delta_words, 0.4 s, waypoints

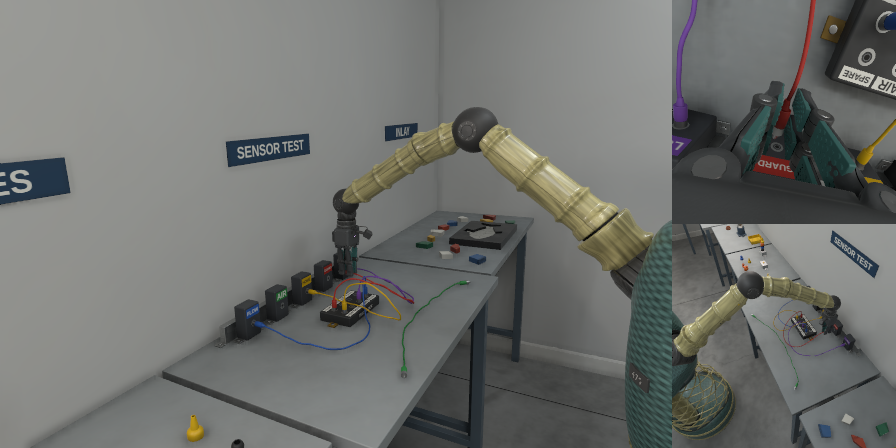R 20 508 1481, -1 100 0, -52 0 -86, 13. Base. Camera 590, -1 23 97, 100 4 0

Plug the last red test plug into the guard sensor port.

R left 6 down 26 away 4 tipaway 0 close 13 B500500500
